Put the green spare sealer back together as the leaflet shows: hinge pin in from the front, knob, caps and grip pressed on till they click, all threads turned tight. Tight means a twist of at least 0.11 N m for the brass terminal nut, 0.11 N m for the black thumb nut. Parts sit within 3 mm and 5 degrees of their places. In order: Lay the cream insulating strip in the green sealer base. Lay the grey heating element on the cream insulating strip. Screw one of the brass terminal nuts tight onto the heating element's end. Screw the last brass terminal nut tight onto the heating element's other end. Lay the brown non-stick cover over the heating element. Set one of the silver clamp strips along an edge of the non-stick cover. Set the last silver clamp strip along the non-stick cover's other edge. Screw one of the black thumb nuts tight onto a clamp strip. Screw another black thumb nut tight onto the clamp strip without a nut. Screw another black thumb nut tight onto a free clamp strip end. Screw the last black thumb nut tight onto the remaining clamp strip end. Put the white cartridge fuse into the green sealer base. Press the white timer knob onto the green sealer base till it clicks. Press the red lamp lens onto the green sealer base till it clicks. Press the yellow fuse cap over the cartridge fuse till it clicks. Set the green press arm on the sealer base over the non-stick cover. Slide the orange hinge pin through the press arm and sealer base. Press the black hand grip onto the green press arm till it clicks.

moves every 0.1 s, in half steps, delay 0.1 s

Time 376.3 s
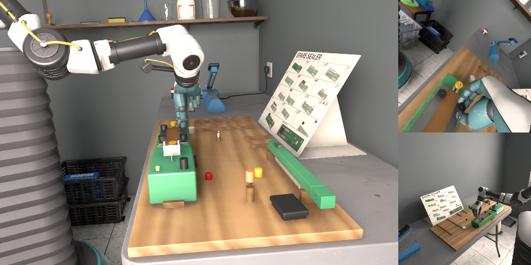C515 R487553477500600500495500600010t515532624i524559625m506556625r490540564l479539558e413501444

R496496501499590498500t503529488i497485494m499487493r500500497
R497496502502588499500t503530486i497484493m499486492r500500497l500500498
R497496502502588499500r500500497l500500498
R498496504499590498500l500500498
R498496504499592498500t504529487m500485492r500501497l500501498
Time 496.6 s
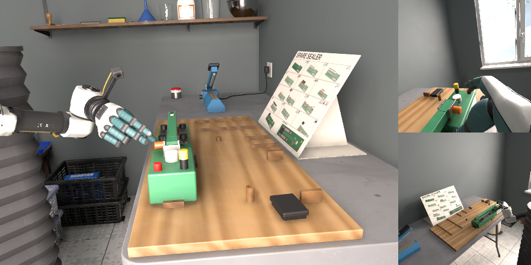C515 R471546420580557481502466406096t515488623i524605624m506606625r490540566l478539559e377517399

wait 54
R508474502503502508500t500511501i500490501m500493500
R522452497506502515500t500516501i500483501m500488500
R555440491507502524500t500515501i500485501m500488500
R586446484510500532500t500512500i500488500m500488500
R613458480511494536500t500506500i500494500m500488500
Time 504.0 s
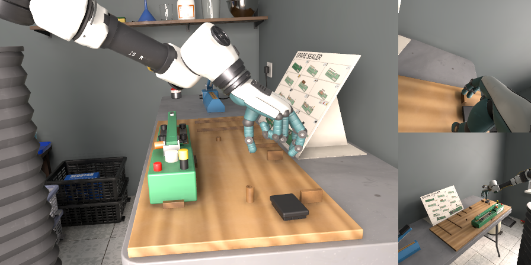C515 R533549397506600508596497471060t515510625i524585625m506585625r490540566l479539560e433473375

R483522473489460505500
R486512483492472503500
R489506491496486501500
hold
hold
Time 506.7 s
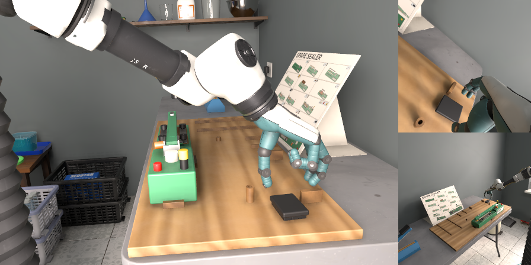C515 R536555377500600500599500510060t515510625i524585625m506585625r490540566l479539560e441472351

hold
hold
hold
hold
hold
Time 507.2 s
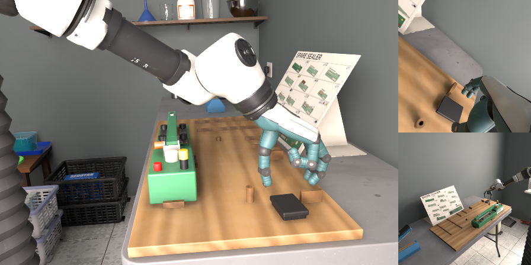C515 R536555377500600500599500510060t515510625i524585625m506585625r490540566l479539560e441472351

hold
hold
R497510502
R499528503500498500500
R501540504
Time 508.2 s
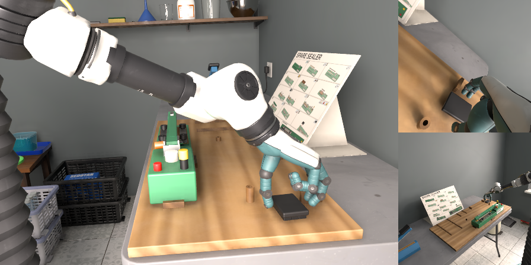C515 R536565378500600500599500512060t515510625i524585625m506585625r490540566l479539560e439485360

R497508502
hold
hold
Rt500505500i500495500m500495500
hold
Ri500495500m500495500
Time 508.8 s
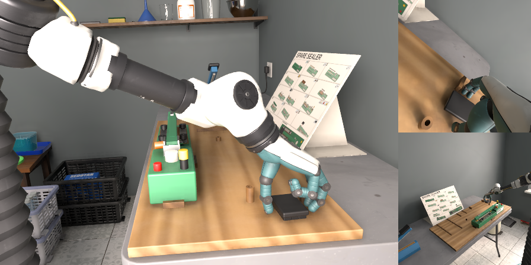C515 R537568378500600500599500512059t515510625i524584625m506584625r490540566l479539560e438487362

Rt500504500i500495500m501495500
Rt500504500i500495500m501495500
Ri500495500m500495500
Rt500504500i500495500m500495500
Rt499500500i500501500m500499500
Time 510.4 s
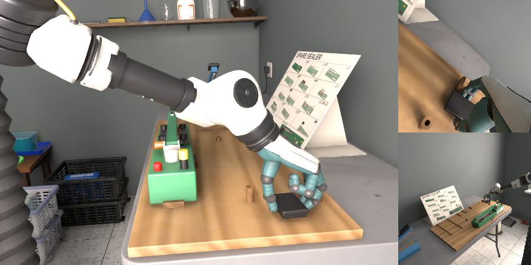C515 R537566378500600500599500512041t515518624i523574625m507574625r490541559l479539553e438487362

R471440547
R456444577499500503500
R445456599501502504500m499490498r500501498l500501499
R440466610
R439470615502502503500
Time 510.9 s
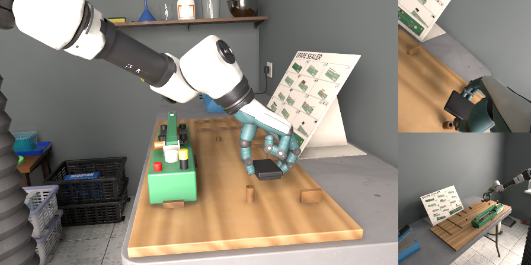C515 R527554394499600500599501511041t515518624i523574625m506574625r490542556l478541551e439475352

R437472617501502504500
R438472614502502506500
R437472617
R440472614502502503500
R440474614
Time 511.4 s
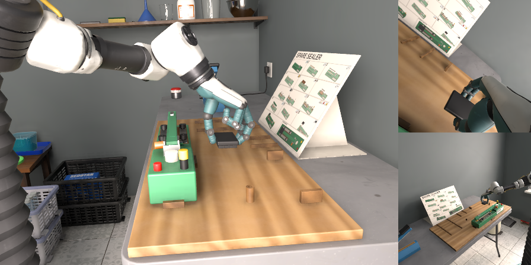C515 R511548423496600501599504509041t515518624i523574625m506574626r490542556l478541551e434488358

R440474614499502503500
R439474615501502504500
R439472615
R439474613501502502500
R439474613501502502500
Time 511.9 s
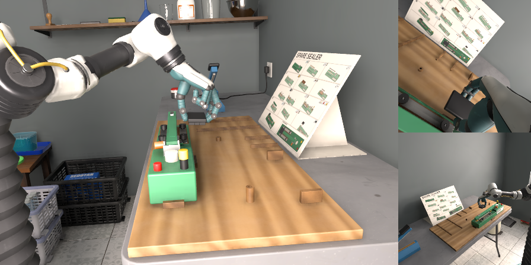C515 R496542451494600502600506507041t515518624i523574625m506574626r490542556l478541551e423510387

R439474613501502504500
R442474606
R450484593501502502500
R463500567501502502500t500519496i500491499m500490497r499501500l500501500
R477508538
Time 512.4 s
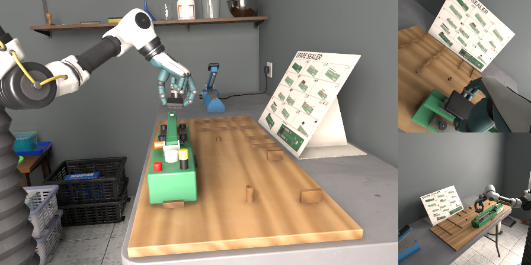C515 R482537478491600503599508506041t515518624i523574625m506574626r490542556l478541551e408516420

hold
R495500503
hold
R497498499
hold
hold
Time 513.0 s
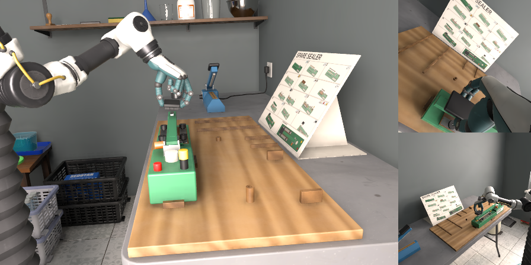C515 R480539481491600503599509506041t515518624i524574625m507574626r490543556l478542551e405515425

R499496498
R499498496
hold
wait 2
R498498501501500502500
R500500500502500506500
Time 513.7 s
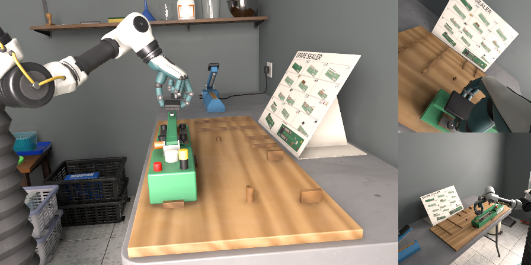C515 R480539480491600503599509505041t515518624i524574625m507574626r490543556l478542551e406515424

R501504497503500508500
R502504496504500509500
R501506497504500509500
R502504499503500508500
R500506500502500506500
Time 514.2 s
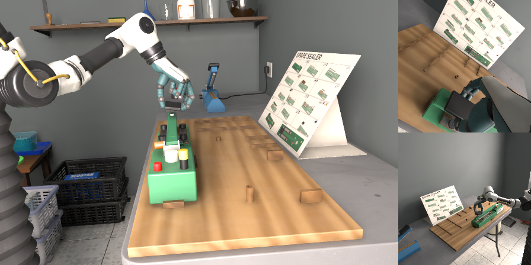C515 R481540480485599506599515506041t515518624i524574625m507574626r490543556l478542551e409515422

R500506500
R496504501
R492500503t502519496
R492498506501500497500
R492498506497500492500
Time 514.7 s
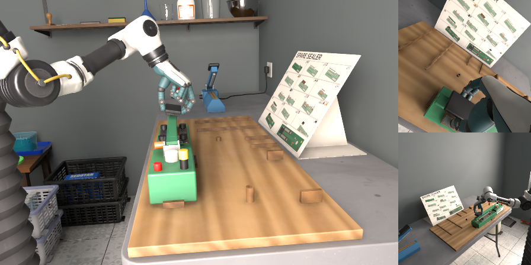C515 R480543480481598507598518506041t515518624i524574625m507574626r490543556l478542551e410515422

R492500503496500488500
R491500501494500485500
R491500501492500481500
R493500500492500479500
R494500499493500483500
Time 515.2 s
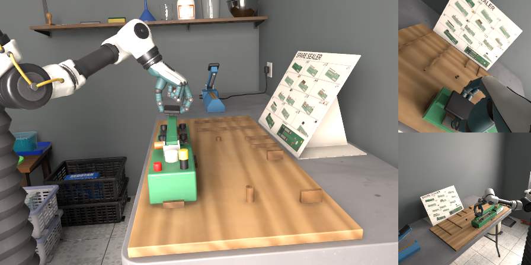C515 R480543481490599504599510506041t515518624i524574625m507574626r490543556l478542551e404516424

R496500501496500491500
hold
hold
R497496499
hold
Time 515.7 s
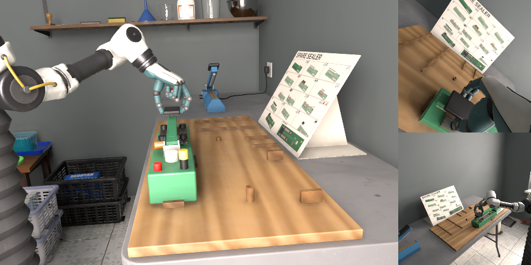C515 R479544481500600500600500505041t515518624i524574625m507574626r490543556l478542551e400517425

Rt501511498i499495499m500494498
Rt500501500i500499500m500499500
Rt500498500i500502500m500502500
Rt500496500i500504500m500504500
Rt500494500i500507500m500508500r500499502l500499501
Rr500497503l501498503
Rt500498500m500504500r501497505l501498506
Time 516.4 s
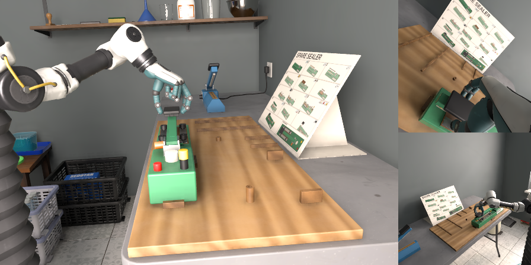C515 R479544481500600500600500505052t516513624i524580625m507580626r490542557l478541552e400517425

Ri500501500r500499506l500500504
R499492498m500499500r500500505l500500503
R499482498r500499503l500500502
R498474501r500500502
R499474506r500500502l500500502
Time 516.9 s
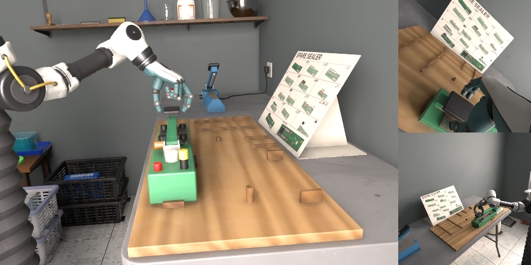C515 R479542481500600500600500505055t516512624i524582625m507582626r490540564l478540557e400517425

R499480506
Rl501500501
Rr500500501
hold
Rt499505500i500495500m500494500l500499501
hold
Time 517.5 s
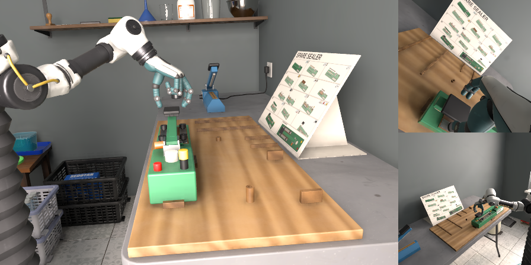C515 R480539481500600500600500505054t516512624i524582625m507581626r490540566l479540559e401516426

Rt500505500i500495500m500494500
Rt500504500i500495500m500494500
Rt500504500i500495500m500494500
Rt500504500i500495500m500494500
Rt500504500i500495500m500494500
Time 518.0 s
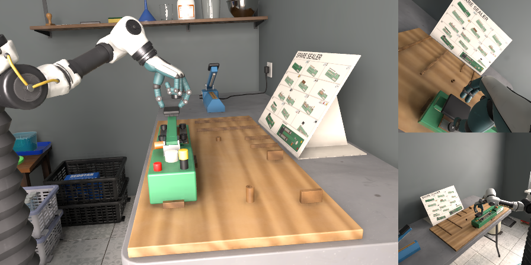C515 R480539481500600500600500505039t515518624i524574625m507572626r490540566l478539560e401516426

Rt500504500i500495500m500494500
Rt500504500i500495500m500494500
Rt500504500i500494500m500494500
Rt500505500i500494500m500494500
Rt500505500i500494500m500494500
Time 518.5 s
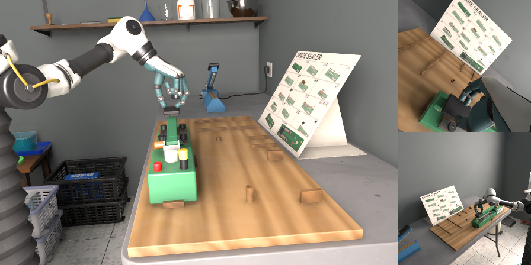C515 R480539481500600500600500505026t515524624i524566626m507563626r490540566l478539560e401516426

Rt500505500i500494500m500494500
Rt500505500i500494500m500494500
Rt500505500i500494500m500494500
Rt500505500i500494500m500495500
Rt500505500i500494500
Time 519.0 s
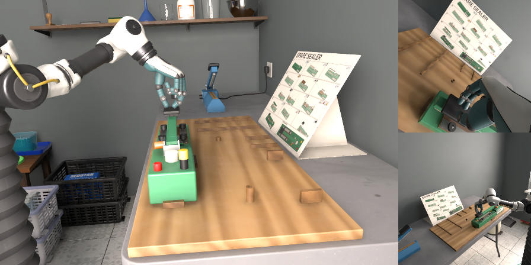C515 R480539481500600500600500505008t515532625i524556626m507553626r490540566l478539560e401516426

Rt500505500i500495500
Rt500505500m500499499
Rt500505500
Rt500505500
Rt500502499i499499499
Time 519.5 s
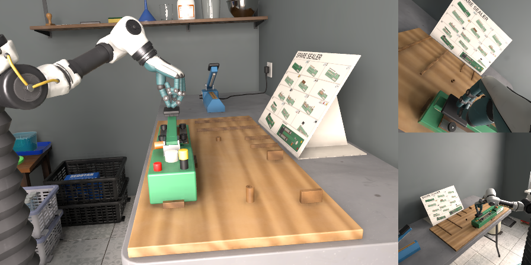C515 R480539481500600500600500505000t515539625i524551626m507550625r490540566l478539560e401516426

Rt500506498i499497499m499497499r500500499l501500499
Rt501510497i498495498m499495498r500500497l501500497
R498500501t501509497i499496498m499496498
R498504501t500503499i500498499m500499499r500500497l501500497
R498506501i500498499r500500497l500500497
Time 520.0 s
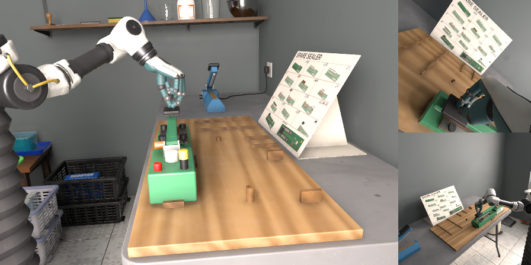C515 R480539482500600500600500505000t515542624i524550625m506549625r490540564l479539557e401516426

R497508499l500501498
R497510499t501508497i498496498m500496498r500501498
R497514499t501513495i498494497m499494497r500501498l500501499
R497518499r500501497l500501498
R497522499
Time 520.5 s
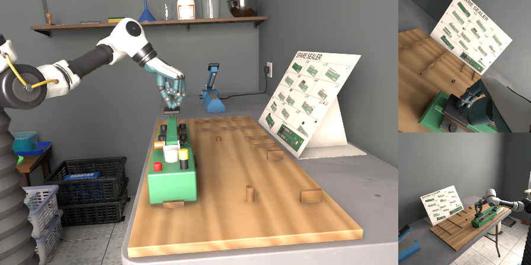C515 R480540482501600501600499505000t515543623i524550625m506549624r490541560l479540554e401516426

R499524498i498494498r500501497l500501498
Rl500501498
hold
R496522498r499501499
hold
R496520498
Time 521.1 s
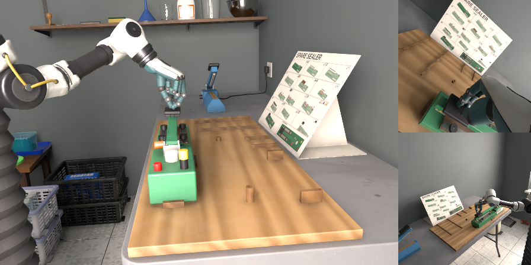C515 R480540482501600501600499505000t515543623i523549625m505549624r490542557l478542551e401516426

R497506499
R497490499
R494472499r500501499
R486454500t502511496
R460448499t501501499i500503500m501504500r500500502l500500501
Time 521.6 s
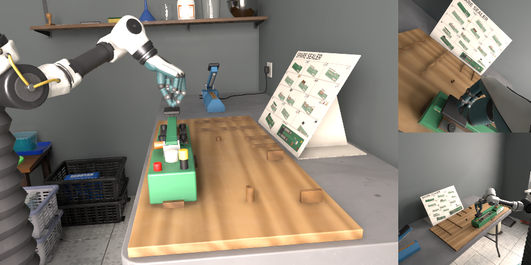C515 R480537482500600500600500505000t515543623i523549625m505549624r490543556l478542551e401516426

R439452496t500484501i501518501m501514500r500498507l500499503
R436464496t500473501i501523501m501527502r500498506l501498505
R452474497i501523500m500523501l501499504
R473488497i500515499m500516500r500500502
Rr500500502l500500502
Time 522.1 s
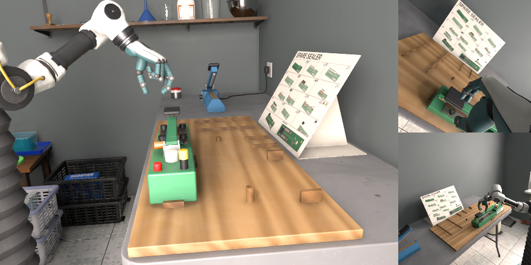C515 R468528481500600500600500505040t515519624i524573626m506574626r490541562l478540556e391516431

Ri499503500
R498496501r500500502l500500502
Rr500500502
hold
Rl500499501
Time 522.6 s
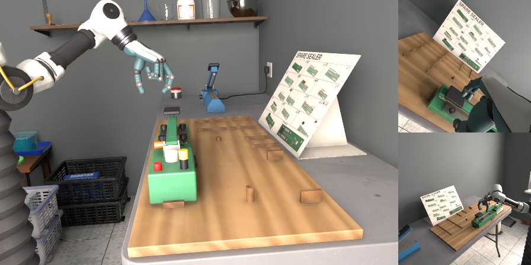C515 R467528481500600500600500505047t515516624i524578625m506578625r490541565l478540558e390516431

R497498502
Rl501499501
R497496502
hold
hold
hold
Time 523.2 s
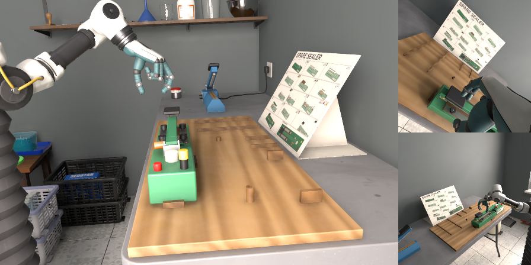C515 R467528481500600500600500505047t515516624i523578625m506578625r490541566l479539560e390516431

hold
hold
hold
hold
hold
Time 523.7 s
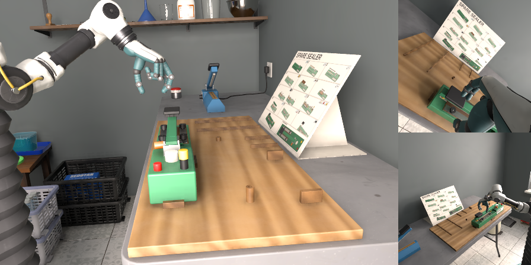C515 R467528481500600500600500505047t515516624i523578625m506578625r490541566l479539560e390516431

hold
hold
hold
hold
hold
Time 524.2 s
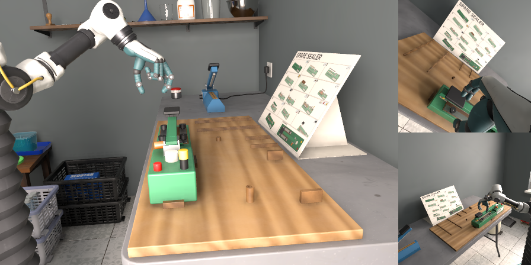C515 R467528481500600500600500505047t515516624i523578625m506578625r490541566l479539560e390516431

done
